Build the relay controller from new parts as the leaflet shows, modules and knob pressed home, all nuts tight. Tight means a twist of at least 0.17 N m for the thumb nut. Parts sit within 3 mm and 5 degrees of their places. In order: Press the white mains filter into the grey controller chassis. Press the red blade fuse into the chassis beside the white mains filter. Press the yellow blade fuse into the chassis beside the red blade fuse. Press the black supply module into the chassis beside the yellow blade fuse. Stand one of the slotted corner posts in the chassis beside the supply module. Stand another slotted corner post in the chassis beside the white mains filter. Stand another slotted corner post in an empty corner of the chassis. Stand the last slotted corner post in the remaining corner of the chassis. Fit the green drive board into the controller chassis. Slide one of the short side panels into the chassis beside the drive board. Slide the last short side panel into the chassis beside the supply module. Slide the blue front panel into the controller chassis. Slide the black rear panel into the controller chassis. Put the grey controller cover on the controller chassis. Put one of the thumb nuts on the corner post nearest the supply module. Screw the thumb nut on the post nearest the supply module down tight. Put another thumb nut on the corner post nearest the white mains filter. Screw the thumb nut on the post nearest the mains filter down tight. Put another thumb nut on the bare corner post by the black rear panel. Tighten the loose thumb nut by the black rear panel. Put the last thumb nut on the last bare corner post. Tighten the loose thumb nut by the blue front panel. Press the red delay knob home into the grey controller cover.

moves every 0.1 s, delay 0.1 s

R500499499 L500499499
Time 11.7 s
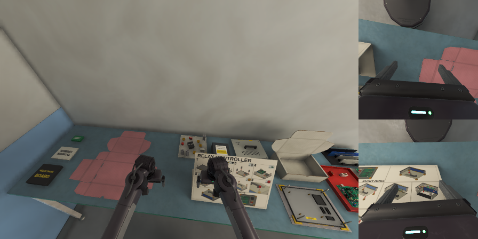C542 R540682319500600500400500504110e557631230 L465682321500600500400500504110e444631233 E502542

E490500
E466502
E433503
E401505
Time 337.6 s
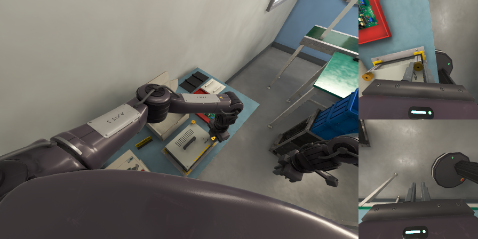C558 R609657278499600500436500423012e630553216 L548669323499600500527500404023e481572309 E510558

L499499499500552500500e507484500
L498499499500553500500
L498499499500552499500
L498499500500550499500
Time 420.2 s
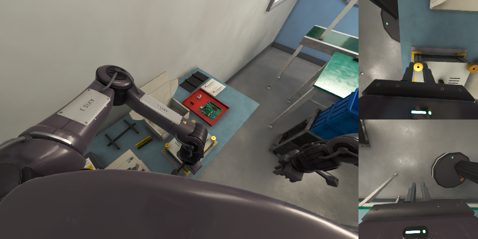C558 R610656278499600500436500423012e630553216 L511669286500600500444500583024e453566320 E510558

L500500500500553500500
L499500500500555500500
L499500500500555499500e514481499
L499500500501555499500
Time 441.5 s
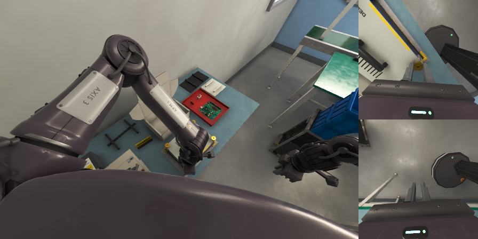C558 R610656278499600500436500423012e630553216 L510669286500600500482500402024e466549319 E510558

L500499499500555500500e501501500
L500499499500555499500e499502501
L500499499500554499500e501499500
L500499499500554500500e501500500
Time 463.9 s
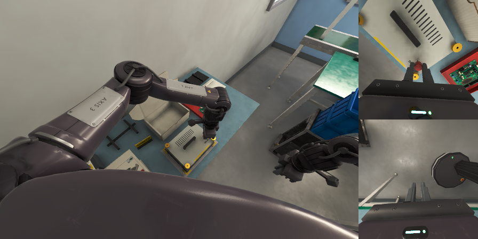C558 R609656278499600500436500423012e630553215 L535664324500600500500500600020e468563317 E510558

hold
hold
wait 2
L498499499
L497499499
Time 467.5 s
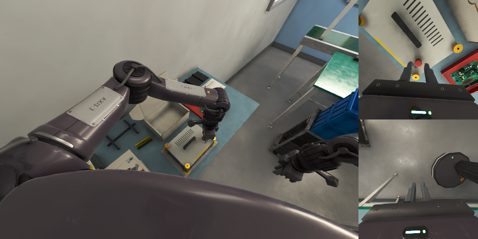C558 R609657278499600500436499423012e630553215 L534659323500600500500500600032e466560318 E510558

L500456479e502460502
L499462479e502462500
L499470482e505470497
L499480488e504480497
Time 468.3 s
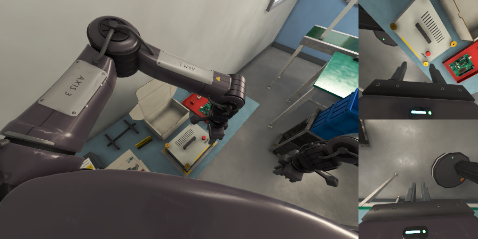C558 R609657278499600500436499423012e630553216 L535638312500600500500500600060e466540318 E510558

hold
hold
hold
L499500499
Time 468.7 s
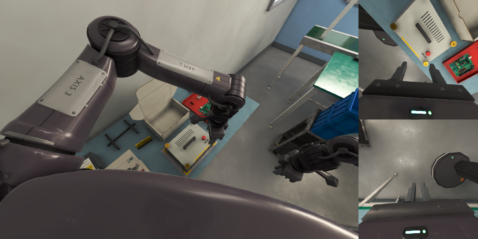C558 R609657278499600500436500423012e630553216 L535638312500600500500500600060e466540318 E510558

hold
hold
hold
hold
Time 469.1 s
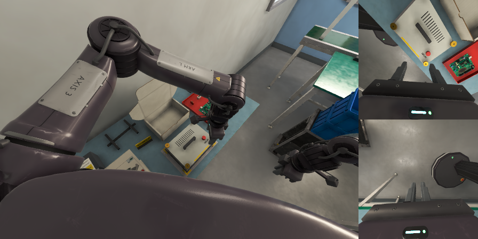C558 R609657278499600500436500423012e630553216 L535638312500600500500500600060e466540318 E510558

done
